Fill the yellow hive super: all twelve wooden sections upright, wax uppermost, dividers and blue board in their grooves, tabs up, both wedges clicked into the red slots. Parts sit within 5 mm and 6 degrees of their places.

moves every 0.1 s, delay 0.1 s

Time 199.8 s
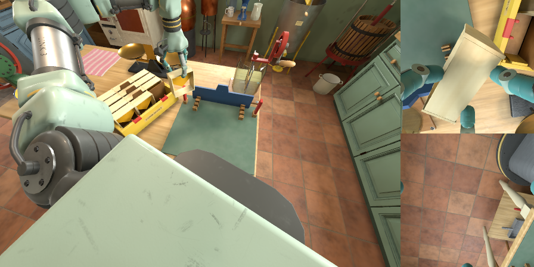C560 R633566228500600500416500554142t500418647i571541647m429541647e629542166 L472588384500600500400500492056t500536647i532481647m469483646e413529344 E532559

L428499531500478500500
L430499530500479501500
L440499525501482501500
L453499519501486501500
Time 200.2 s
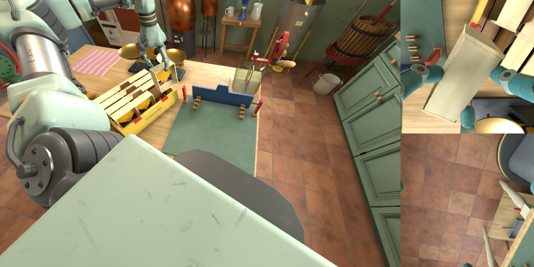C560 R633566228500600500416500554142t500418647i571541647m429541647e629542166 L451588393500600499405500470056t500536647i532481647m469483646e406531340 E532559

L471500512
L485501506
L494501502500498500500
hold
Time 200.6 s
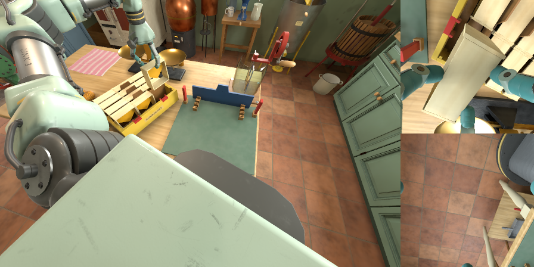C560 R633566228500600500416500554142t500418647i571541647m429541647e629542166 L444589397500600500407500463056t500536647i532481647m469483646e404532339 E532559

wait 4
L500498498
hold
hold
hold
L499503496
L499509495501501500500
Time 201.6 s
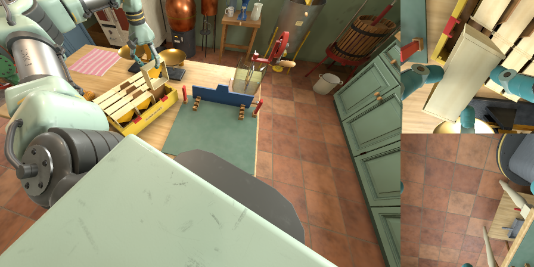C560 R633566228500600500416500554142t500418647i571541647m429541647e629542166 L444589397500600500407500463056t500536647i532481647m469483646e404532339 E532559

L498516495
L498521496
L497521496
L497519495
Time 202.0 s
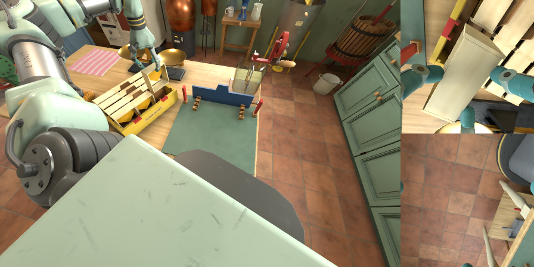C560 R633566228500600500416500554142t500418647i571541647m429541647e629542166 L443594396500600500407500464056t500536647i532481647m469483646e402535338 E532559

L497518495
L498519496
L499524497
L501529497501500501500
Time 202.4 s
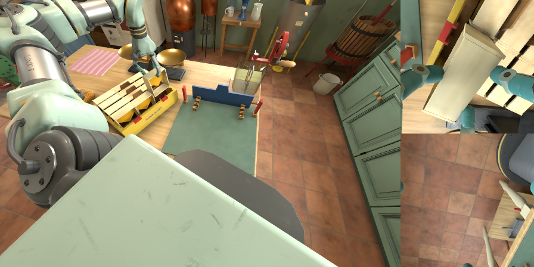C560 R633566228500600500416500554142t500418647i571541647m429541647e629542166 L443600394500600500407500464056t500536647i532481647m469483646e401538338 E532559

L503535496503500503500
L504539495504500505500
L502537496504500505500
L500531499504500504500e506506505
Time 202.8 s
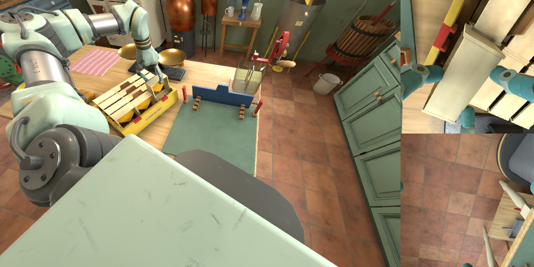C560 R633566228500600500416500554142t500418647i571541647m429541647e629542166 L443611394496600503407498463056t500536647i532481647m469483646e401541338 E532559

L499521500503500503500
L498513500
L499506499
L499503499
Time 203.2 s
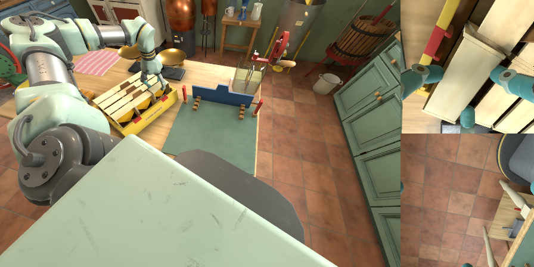C560 R633566228500600500416500554142t500418647i571541647m429541647e629542166 L443618394493600506407495463056t500536647i532481647m469483646e402542339 E532559

hold
hold
hold
L500499499
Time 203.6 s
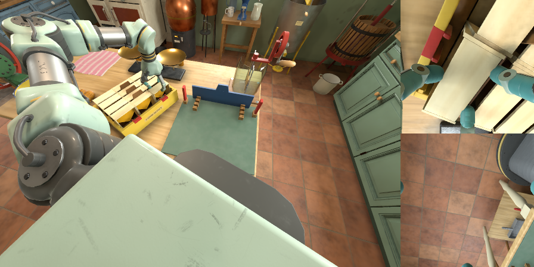C560 R633566228500600500416500554142t500418647i571541647m429541647e629542166 L443619394493600506407495463056t500536647i532481647m469483646e402542339 E532559

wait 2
Li497502500m501500500
Lt500503500i501500500m497498500
Lt500507500i505497500m493495500
Lt500508500i506496500m492495500
Lt500506500i506497500m494496500
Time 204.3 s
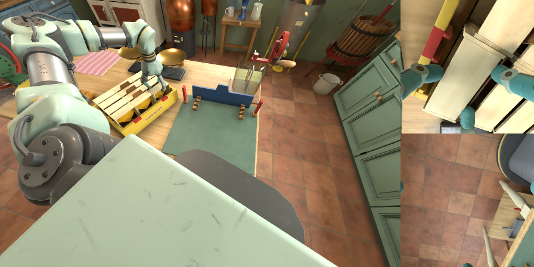C560 R633566228500600500416500554142t500418647i571541647m429541647e629542166 L443619394493600506407495463064t500541647i535480647m465480646e402542339 E532559

Li503498500
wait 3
L499498499
L499497500
L498495500
